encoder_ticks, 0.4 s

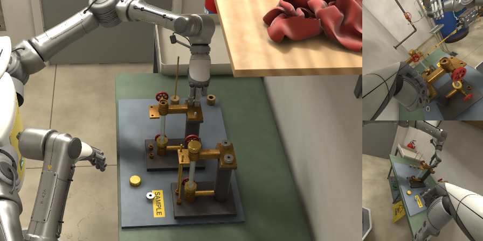R joints 44 89 15 131 -63 93 -153, 313 -260 297, 0 0 -100, 79 61 0, 104, tips 9 -10 133, 25 112 135, 7 113 135, -11 113 131. L joints 105 49 -77 74 136 -74 -49, 686 73 253, 1 0 -100, 10 100 0, 19, tips 16 -32 134, 26 -67 135, 7 -67 135, -11 -47 60. Torso joints 626. Base. Camera 385 -1308 1472, 14 72 -68, 99 -14 5
2545,3063,2214,3542,1332,3106,309,104,9,-10,133,25,112,135,7,113,135,-11,113,131,3238,2601,1168,2886,3595,1204,1493,19,16,-32,134,26,-67,135,7,-67,135,-11,-47,60,626,0,0,2048

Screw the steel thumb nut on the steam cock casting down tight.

2545,3063,2214,3543,1332,3106,309,104,9,-10,133,25,112,135,7,113,135,-11,113,131,3237,2594,1172,2871,3599,1188,1484,20,16,-31,134,26,-68,135,7,-68,135,-11,-46,60,626,0,0,2048
